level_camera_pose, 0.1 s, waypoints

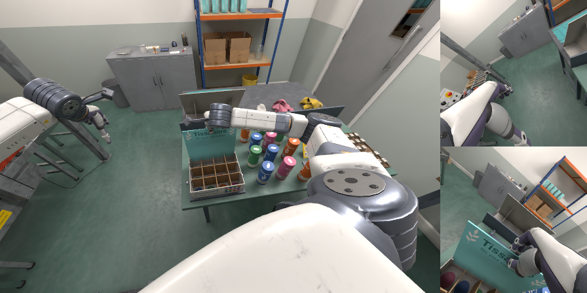R -46 465 496, -5 99 14, -21 -15 97, 0, tips 15 38 124, 24 53 125, 6 51 125, -10 43 55, -22 42 51. L -433 386 408, 0 100 0, 53 0 -85, 96, tips 15 12 123, 21 -106 124, 4 -106 125, -13 -107 122, -28 -104 102. Base. Camera 736, 0 76 65, 100 0 0
R489616374495599514479485597000t500500500i500500500m500500500r500500500l500500500 L392596352500600500553500415096t500500500i500500500m500500500r500500500l500500500 B500500500

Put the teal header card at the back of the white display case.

R489626374501599513478487597000t501508497i499498499m500497498
